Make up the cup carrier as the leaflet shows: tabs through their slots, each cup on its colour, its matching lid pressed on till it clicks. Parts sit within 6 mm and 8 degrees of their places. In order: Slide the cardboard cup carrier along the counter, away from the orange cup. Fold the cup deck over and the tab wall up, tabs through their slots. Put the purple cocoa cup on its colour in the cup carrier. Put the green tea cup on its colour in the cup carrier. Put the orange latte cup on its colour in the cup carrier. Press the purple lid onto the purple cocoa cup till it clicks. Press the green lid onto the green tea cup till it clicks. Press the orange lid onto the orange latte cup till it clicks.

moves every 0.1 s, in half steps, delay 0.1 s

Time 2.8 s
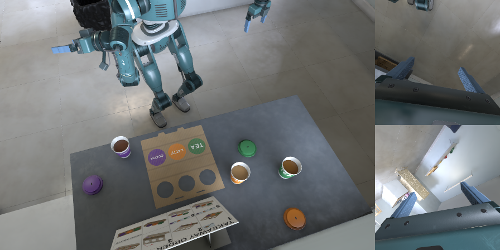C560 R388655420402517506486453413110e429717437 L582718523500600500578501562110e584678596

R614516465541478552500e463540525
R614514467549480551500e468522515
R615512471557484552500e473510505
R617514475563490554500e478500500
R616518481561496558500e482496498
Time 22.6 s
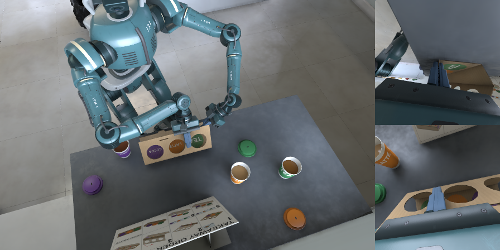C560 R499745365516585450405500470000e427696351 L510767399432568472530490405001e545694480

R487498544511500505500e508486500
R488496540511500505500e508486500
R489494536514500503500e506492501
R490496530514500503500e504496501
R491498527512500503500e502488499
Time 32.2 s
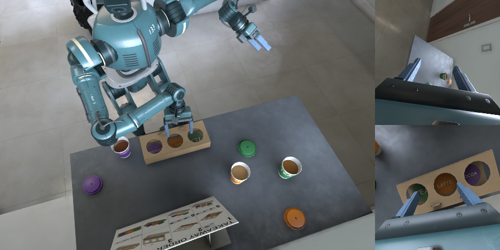C560 R487743376506594465401500483093e423692352 L578688446574557464516434427080e547674538

B519512424
B518512427
B517511432
B515510440
B512508452
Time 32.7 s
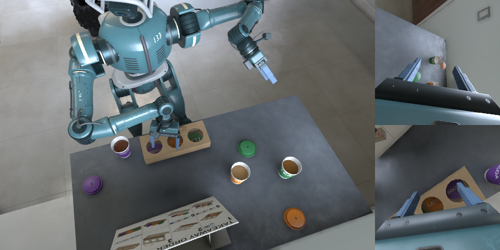C560 R472743360496594465400500510093e403692354 L577688404562557446496434425080e572674501

B509506466
B505503482
hold
hold
hold
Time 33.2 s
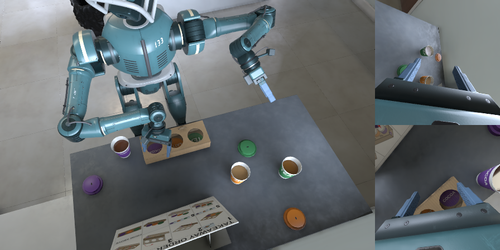C560 R464743355493594466402500521093e395692356 L574688387556557440488434426080e579674483

hold
R500500500
hold
hold
R474484505506504498500e474476497
R445468513515508496500e443460497
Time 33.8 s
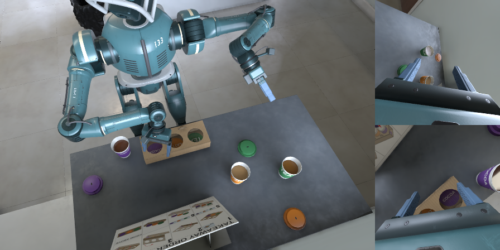C560 R464743355493594466402500521093e396692356 L574688387556557440488434426080e579674484

R420462519531518492500
R410468526542526487500
R405472524549530483500
R404474520551530480500
R405476515550528478500
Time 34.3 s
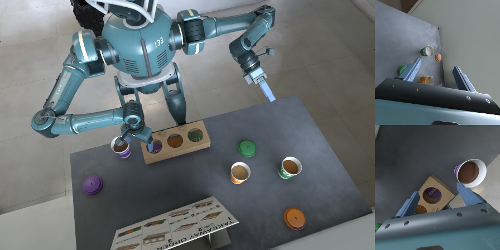C560 R445735360498600494407501537093e371688359 L574688387556557440488434426080e579674484

R406480513548528477500
R418490512541526476500
R437502511534522479500
R465506507520514488500
hold
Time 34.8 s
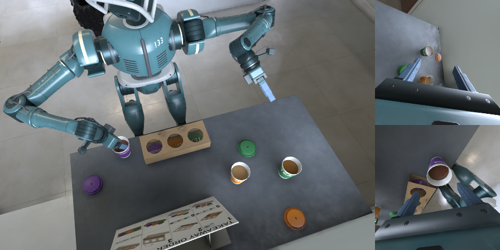C560 R423731364522593530419501558093e342689376 L574688387556557440488434426080e579674484

R500500500
hold
hold
hold
hold
R504530507
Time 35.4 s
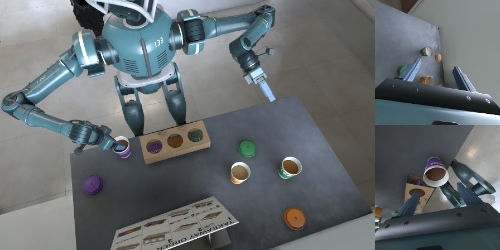C560 R421731364524592532420500560093e341689377 L574688387556557440488434426080e579674484

R507558512
R509574516
R508572514
R507558511
R506540507
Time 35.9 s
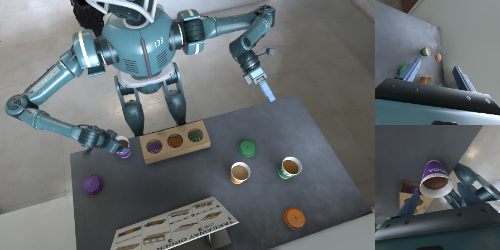C560 R423747367524592533420499560093e341693378 L574688387556557440488434426080e579674484

R503520503
hold
hold
R500500500500500500497
R500500500500500500496
hold
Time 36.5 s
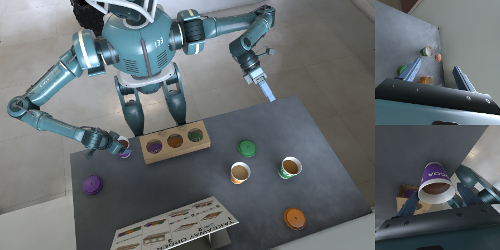C560 R424750368524592532420500560090e341695378 L574688387556557440488434426080e579674484

R500500500500500500497
hold
R500500500500500500497
hold
R500500500500500500497
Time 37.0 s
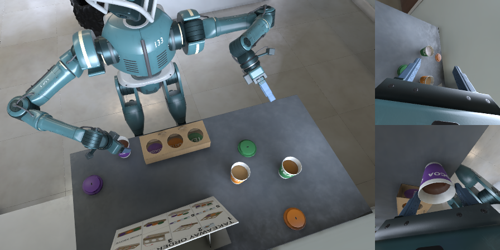C560 R424750368524592532420500560083e341695378 L574688387556557440488434426080e579674484

hold
R500500500500500500497
hold
hold
R500496500
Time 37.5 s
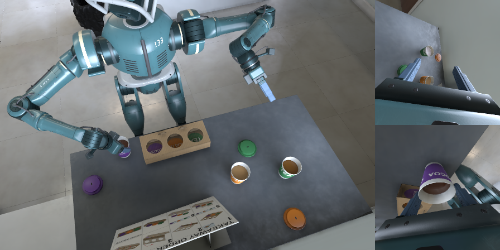C560 R424750367524592532420500560078e341695378 L574688387556557440488434426080e579674484

R500472500e496486499
R500448500e497476497
R500456500
R500482500
R499496498
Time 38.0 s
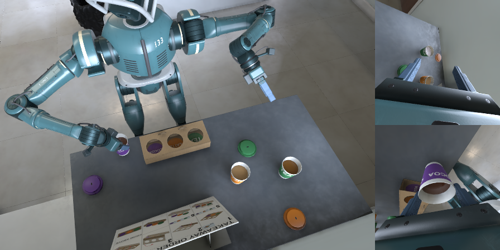C560 R424743368524592532420500560078e341692378 L574688387556557440488434426080e579674484

hold
R503494497
R520470488
R537440478
R551420466
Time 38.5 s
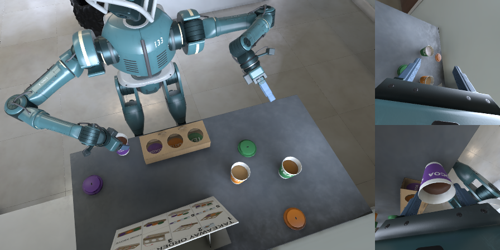C560 R425741367524592532420500560078e342692376 L574688387556557440488434426080e579674484

R557416460
R574428468
R592444479
R592470490
R579488493
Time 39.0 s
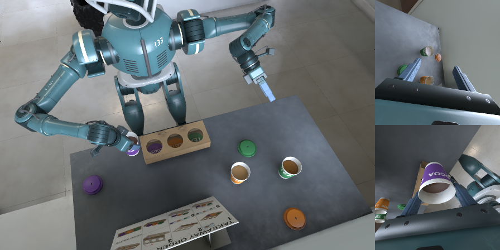C560 R442722359524592533420499560078e360688364 L574688387556557440488434426080e579674484

R545500496
R516500498499500498500
Re496496501
hold
hold
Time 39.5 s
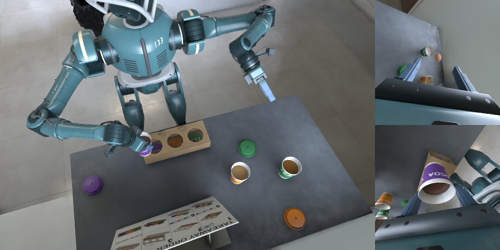C560 R453721358524591533420500560078e370688359 L574688387556557440488434426080e579674484

hold
hold
hold
R515514525
R531532547
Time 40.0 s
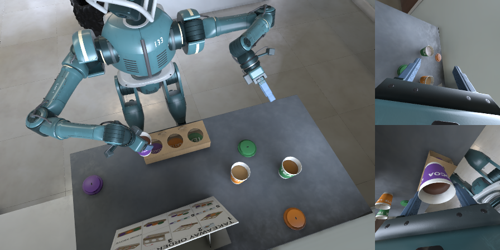C560 R453721358524591533420500560078e370687359 L574688387556557440488434426080e579674484

R538548556
R531554547
R518566530
R508576514
R501574504
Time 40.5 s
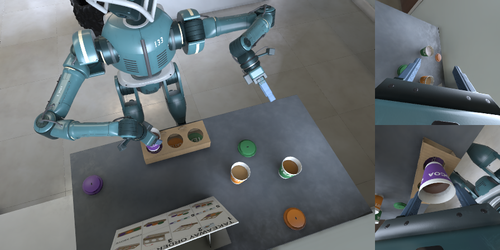C560 R461733369524591533420500560078e374694359 L574688387556557440488434426080e579674484

R501566502
R500550500
R500536500
R500518500
hold
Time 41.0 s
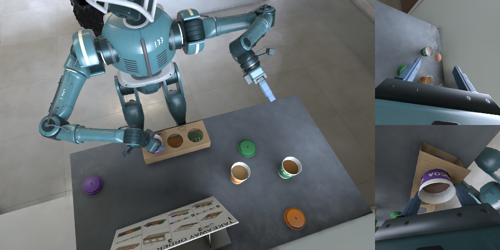C560 R461749369524591533420500560078e373701361 L574688387556557440488434426080e579674484

R500500500
hold
hold
R500502500500500500515 L527496493504506499513
R498496501 L557494482508516500500
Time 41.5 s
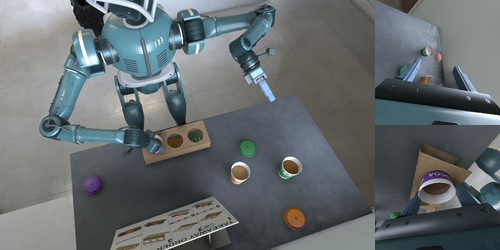C560 R461750369524591533420500560078e373701361 L574688387556557440488434426080e579674484

R498466499e494476493 L574506466516530500500
R492432494498500501497e489460490 L574520451524544496500
R467422478486502502497 L561532436527550491500
R442428460476506504497 L548538425526552489500
R426434449466508505500 L533544416525552487500
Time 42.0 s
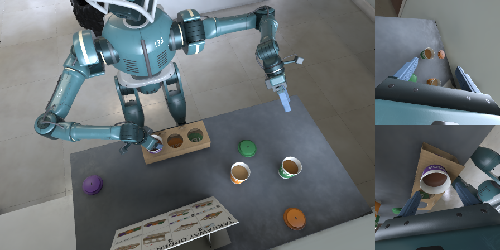C560 R458739368524593529420502560090e371695360 L591691377540566436464447423093e579675484

R424438448460508507500 L525548415525550485500
R421440447458508507497 L521556416524552481500e500458415
R421442447459508509500 L518560421521552480500
R419442447459508509497 L522568428519552478500
R418440448459508509500 L525578439517552477500
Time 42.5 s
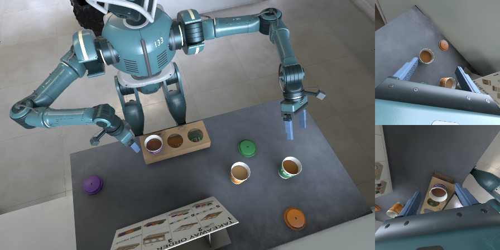C560 R438722354520598494424519562083e354683366 L598705356520576438426470440093e580665465

R416444450459508511500 L530586459514550475500
R412448451459508511500 L532590473514550475500
R407448455458508511500 L529584484510546477500
R406448457458508513500 L520570490507538480500
R408444458458508513500 L511542495503522487500
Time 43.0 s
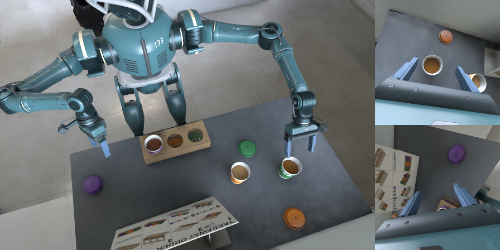C560 R415708341510590457426535557080e339677378 L606726346510581442403494476093e578670449

R412440459460508513500
R410434458460510513500
R414436459460510515500
R424450463464508514500
R438468469472506512500
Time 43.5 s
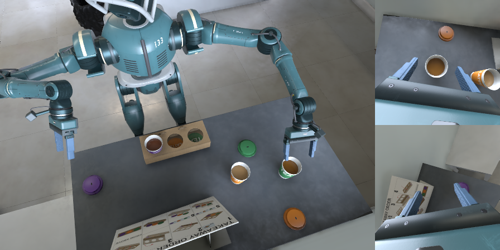C560 R392692330495568427425546548080e327676394 L608732345509581442401500485093e578673447

R462484481483504507500
hold
R499500498498500501500
hold
hold
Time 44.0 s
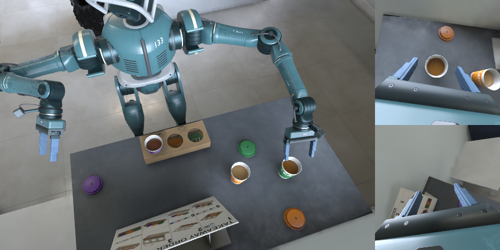C560 R383687326490557419424548544080e324677401 L608732345509581442401500485093e578673447

L497532495
L495564489
L498580484
L501572481
L502556483
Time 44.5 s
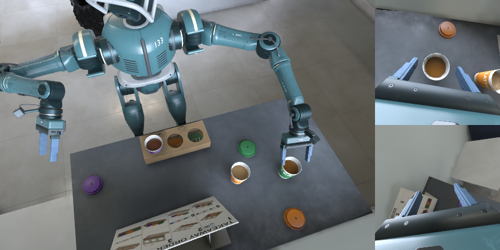C560 R383687326490557419424548544080e323677401 L607742344509581442401500485093e577677443

L503538487
L502518493
hold
L500500500
L500500500500500500497
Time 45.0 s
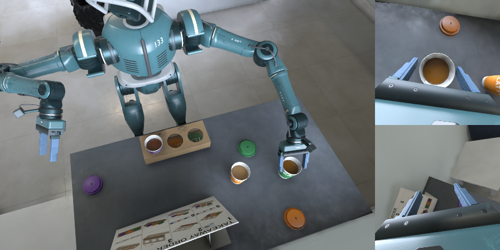C560 R383687326490557419424548544080e323677401 L608751341509581442401500485093e575682438

L500500500500500500496
hold
L500500500500500500497
hold
L500500500500500500497
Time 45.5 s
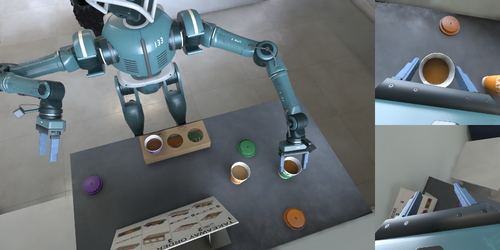C560 R383687326490557419424548544080e323677401 L608751341509581442401500485086e575682438

hold
L500500500500500500497
hold
L500500500500500500497
hold
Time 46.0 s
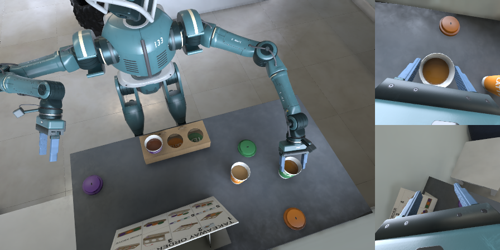C560 R383687326490557419424548544080e323677401 L608751341509581442401500485080e575682438

hold
L500496500
Re502500499 L501472502e501480504
L501448502
L500452500
